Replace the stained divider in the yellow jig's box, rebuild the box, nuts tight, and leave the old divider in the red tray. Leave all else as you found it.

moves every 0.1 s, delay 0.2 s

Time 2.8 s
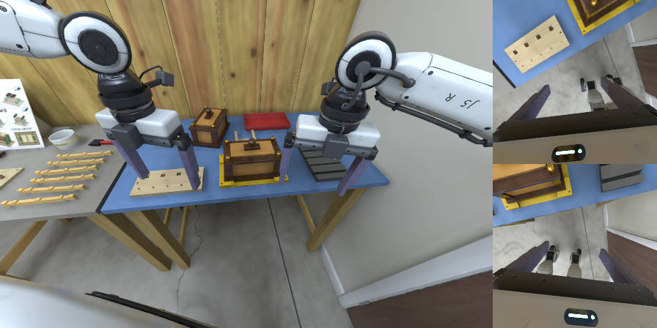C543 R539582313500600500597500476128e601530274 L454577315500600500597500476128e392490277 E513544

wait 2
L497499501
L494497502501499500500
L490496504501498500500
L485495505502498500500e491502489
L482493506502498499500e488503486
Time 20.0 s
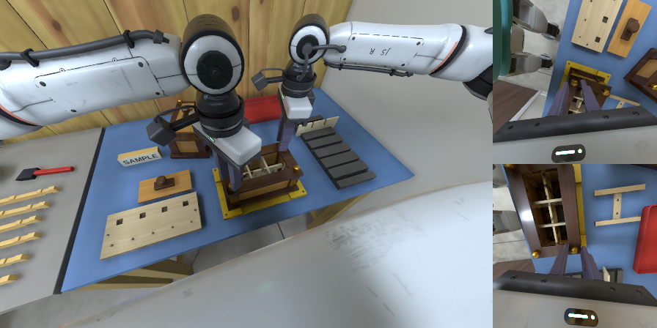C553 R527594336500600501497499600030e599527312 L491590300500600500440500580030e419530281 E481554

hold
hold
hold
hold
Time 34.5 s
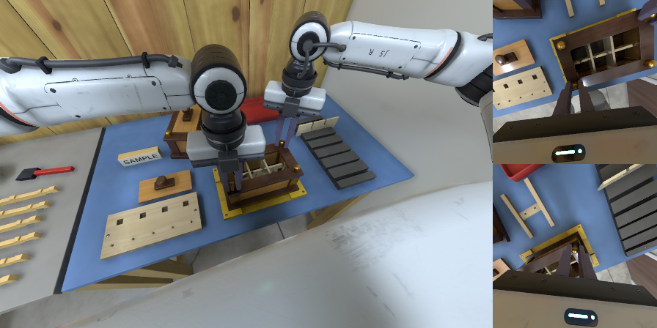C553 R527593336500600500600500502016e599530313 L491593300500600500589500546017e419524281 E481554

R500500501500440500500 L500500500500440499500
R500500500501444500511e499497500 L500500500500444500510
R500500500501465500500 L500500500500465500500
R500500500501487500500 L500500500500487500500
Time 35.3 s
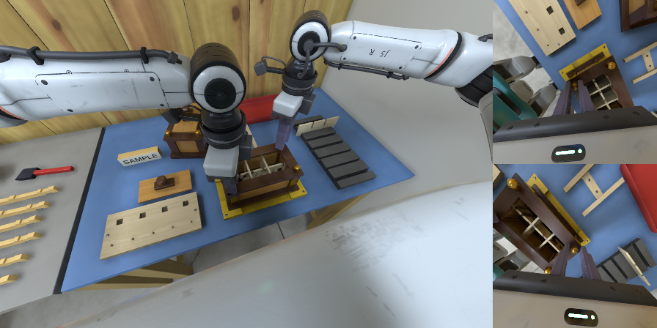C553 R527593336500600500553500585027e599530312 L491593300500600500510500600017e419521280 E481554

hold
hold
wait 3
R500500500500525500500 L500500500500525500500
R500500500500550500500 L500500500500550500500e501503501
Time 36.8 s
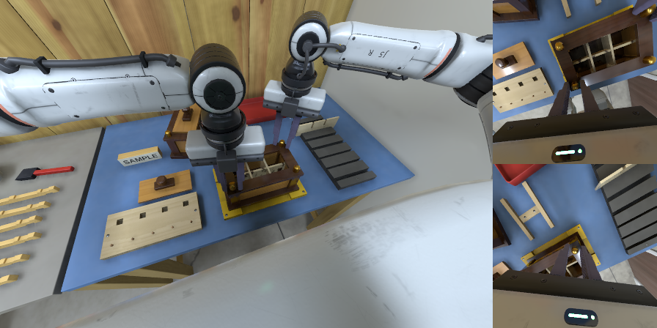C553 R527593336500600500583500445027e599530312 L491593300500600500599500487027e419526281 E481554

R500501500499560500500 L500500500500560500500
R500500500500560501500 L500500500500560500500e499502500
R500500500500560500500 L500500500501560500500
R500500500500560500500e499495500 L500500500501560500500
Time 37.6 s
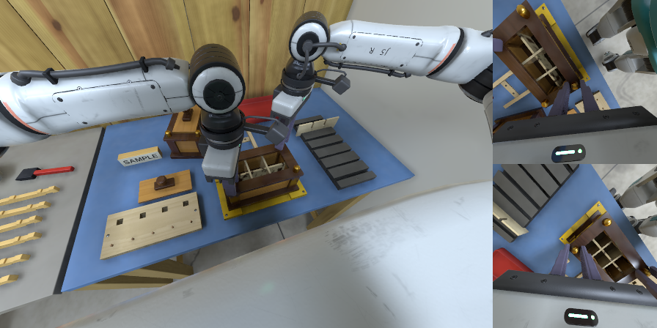C553 R527593336500600500420500440027e599528312 L491593300500600500455500411027e419529281 E481554

R500500500500560500500 L500500500500560500500
R500500500500560500500e501496499 L500500500501560500500e501501501
R500500500500560500500 L501500500501560500500
R500500500500556500473 L500500500500556500473
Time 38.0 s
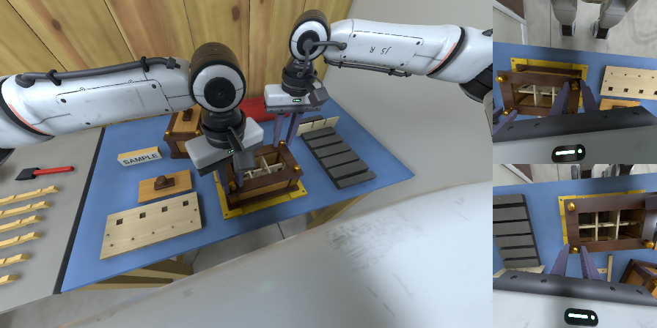C553 R527593336500600500401500514027e599528312 L491593300500600500405500469027e419531281 E481554

R500501500500535500500 L500500500500535500500
L500500500500512500500
hold
R500500500500500500500
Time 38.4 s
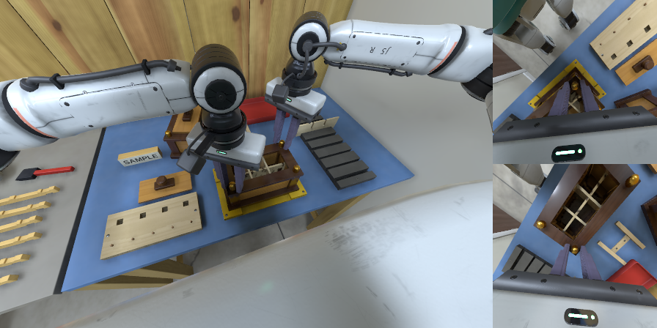C553 R527594336500600500430500571017e599528312 L491593300500600500405500533017e419532281 E481554

hold
R500500500500496500500 L500500500500496500500
R500500500500475500500 L500500500500475500500
R500500500500453500500 L500500500500453500500e500497500
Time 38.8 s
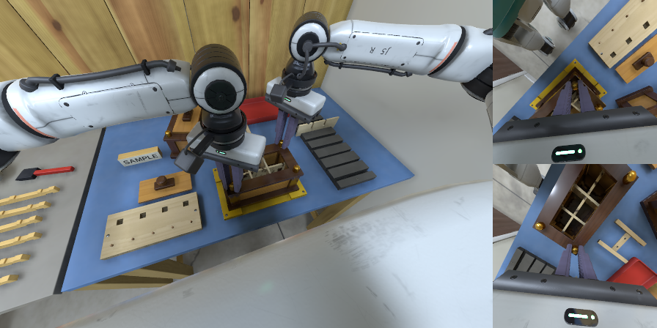C553 R527594336500600500428500570016e599528312 L491593300500600500405500530016e419532281 E481554

R500499500500442500500 L500500500500442500500
R500499500500440500500 L500500500500440500500e498494499
R500499500500440500500e499498500 L500500500500440500500
R501499500500440500500 L500500500500440500500
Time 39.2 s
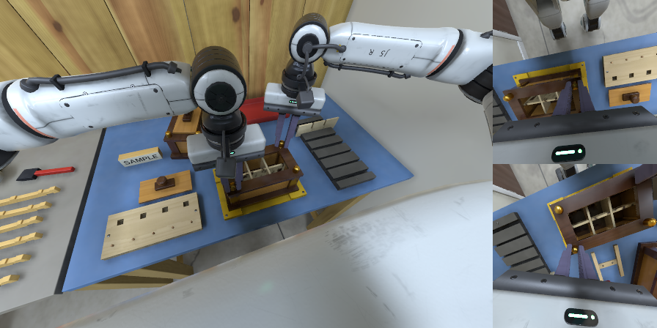C553 R527594336500600500400500498016e599529312 L491593300500600500411500454016e419530281 E481554

R501499500501440500500 L500500500500440500500
R501500500501440500500 L500500500500440500500
R500500500501440499500 L500500500500440500500
R500500500501440499500 L500500500500440500500e501495500
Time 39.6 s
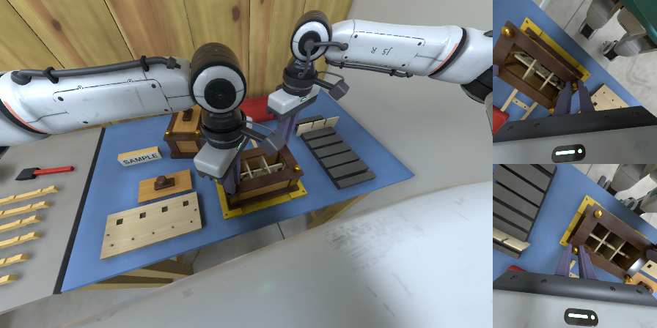C553 R527593336499600500448499414016e599529312 L491593300500600500492500400016e419529281 E481554

R500500501501440499500 L500500500500440500500
R501500501500440500500 L500500500500440500500
R501499501500440500500e500499500 L500500500500440500500e499495499
R500499501501440500500 L500500500500440500500
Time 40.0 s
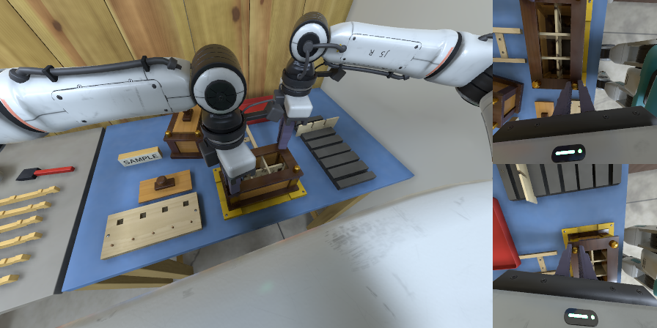C553 R527594336499600499535500406016e599530312 L491593300500600500573500432016e419528281 E481554

R500500501501440500500 L500500500500440500500
R500500500501440500500 L500500500500440500500e499494499
R500500500501440500500 L500500500500440500500
R500500501501440500500e500499500 L500500500500440500500
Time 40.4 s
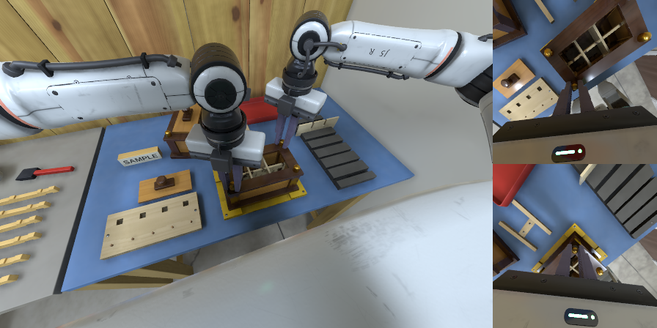C553 R527593336500600500595500469016e599530312 L491593300500600500599500515016e419525281 E481554

R500500500500440499500 L500500500500440499500
R500499500500440499500 L500500500500440499500
R500497500500440500500 L500498500500440500500e502492499
R500496500500444500500e502498499 L500495500500444500500
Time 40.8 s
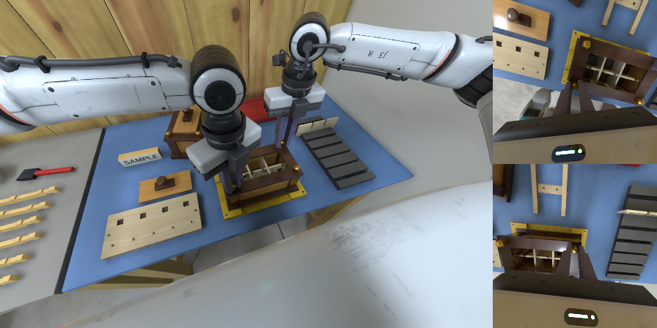C553 R527594336500600500589500545016e598531313 L491594300500600500560500580016e419524281 E481554

R500497500500465500500 L500496500500465500500
R499498500500487500500 L500499500500487500500
R500500500 L500500501500498500500
hold
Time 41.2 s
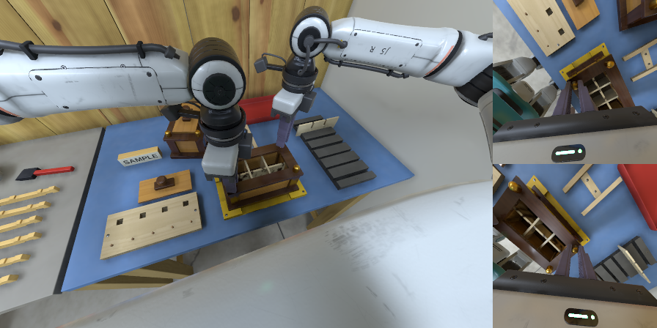C553 R527592336500600500553500585016e598530313 L491592300500600500510500600016e419520280 E481554

hold
hold
R500494500500509500500 L500495500500510500500
R501488500500519500500 L499489499500522500500
R505485502500527500500 L495485498500533500500
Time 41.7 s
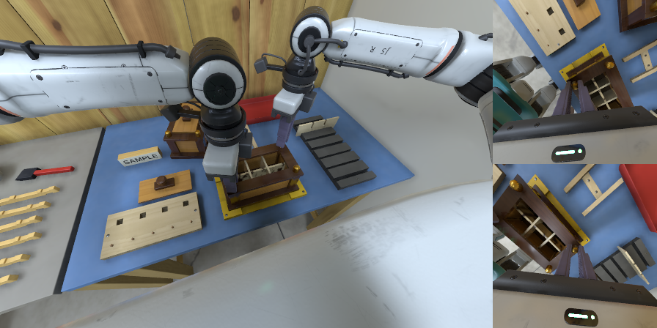C553 R527592336500600500554500584016e599530312 L491592300500600500512500599016e419520280 E481554

R512488503500534500500 L489485496500543500500
R520498506500542500500 L482495494500550500500e484503494
R526509507500548500500 L478508493500554500500e478509492
R528518508500551500500 L478517493500556500500e478515492
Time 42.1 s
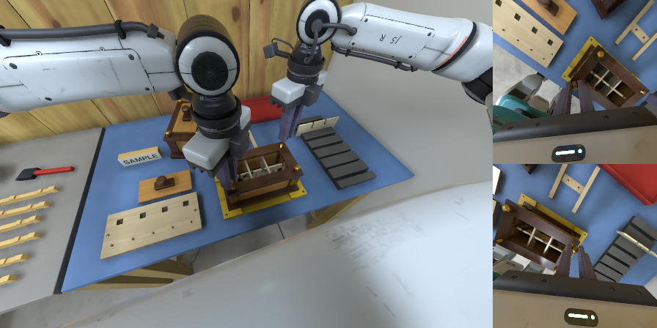C553 R532587338500600500590500544016e602529310 L487586298500600500569499572016e414521278 E481554

R526521507500552500500 L480522494500557501500e481517493
R525524506500553500500 L483524495500557501500
R523526506500553500500 L485526495500556501500
R521527506500553500500 L488527496500556501500
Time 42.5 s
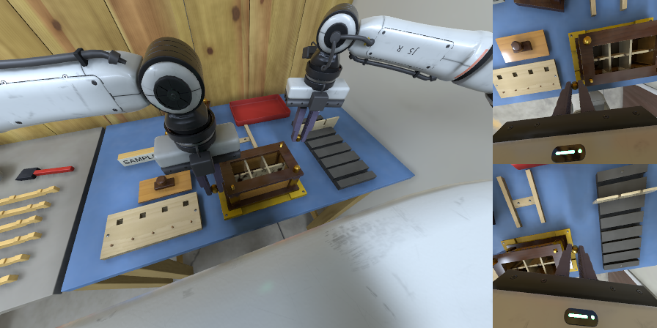C553 R543594340500600500597500477016e610532304 L479594296500600500600500506016e406528275 E481554

R518528505500552500500e509505492 L490528497500557500500e492514495
R513527504500547500500 L493529498500556500500
R508524503500539500500 L495528498500553500500
R504524501500524500500 L498526499500544500500
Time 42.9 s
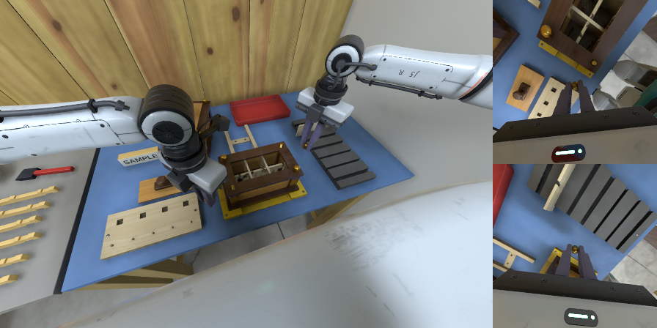C553 R551606343500600500553500415016e614535301 L474606295500600500571500430016e402535273 E481554

R501524500501510500500 L499522500500531500500
R500520500 L500519500501517500500
R500515500500500500500 L500515500
R500508500 L500509500
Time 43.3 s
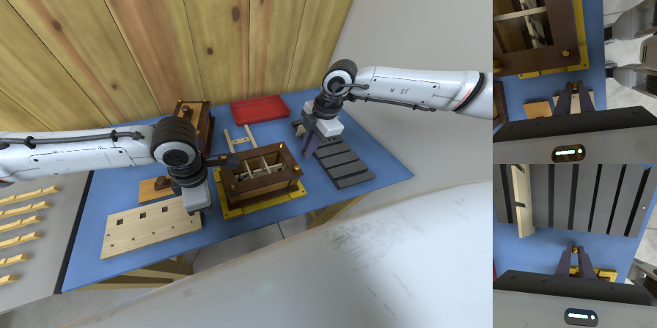C553 R553618343500600500525500403016e614538301 L473618294500600500520500402016e402540273 E481554

hold
hold
R500500500500500500514 L500500500500500500513
hold
hold
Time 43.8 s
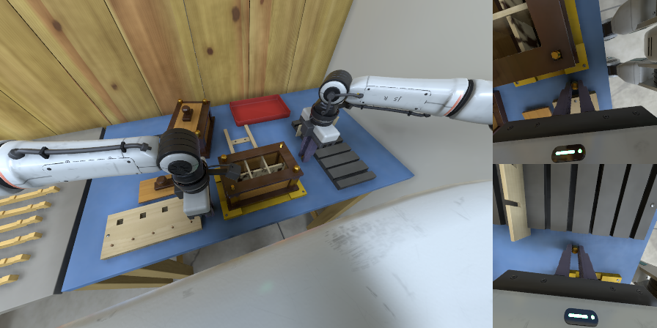C553 R553620343500600500525500403016e613539301 L473620294500600500519500402016e402541273 E481554

hold
hold
hold
R500498500 L500499500
R500489500 L500491500
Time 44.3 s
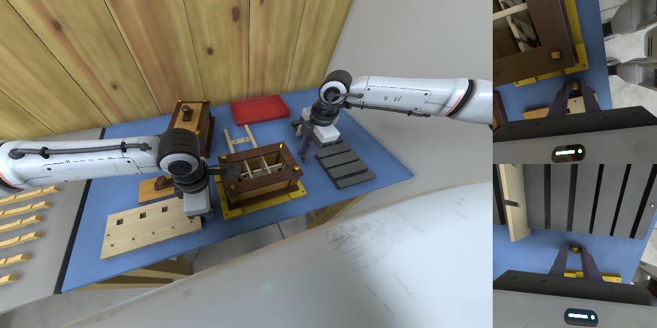C553 R553620343500600500525500403030e613539301 L473620294500600500519500402029e402542273 E481554

R499480500500501500500 L500481500500501500500
R499477499500509500500 L500474500500510500500e500481501
R499478497500519500500 L500471501499521500500e500480501
R496476492500534500500 L502466505500535500500
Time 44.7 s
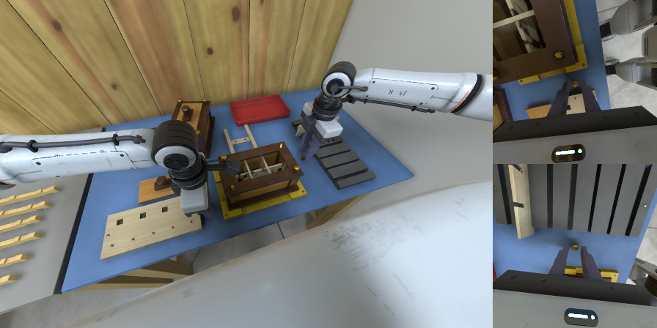C553 R553613343500600500520500402030e614537300 L473613294500600500513500401029e401537273 E481554

R492473487500547500500 L504463510500546500500
R489473483500554500500 L506464515500551500500
R488474481499556500500e499491501 L508466520500552500500e506492504
R487476479499557500500e498490502 L510469525500553500500e516486508
